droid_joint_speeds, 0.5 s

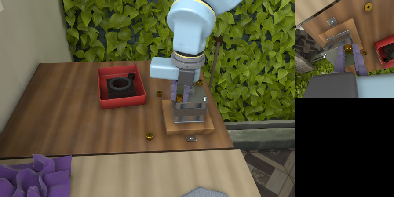R joints 39 34 17 105 -26 50 -106, 506 -227 107, 0 0 -100, 98 -22 0, 16. Torso joints 462. Camera 618 214 463, -5 -77 -63, -100 6 1

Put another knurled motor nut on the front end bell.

[-0.48, -0.01, -0.63, -0.03, 0.52, -0.01, 1.80, 1.00, 0.001]
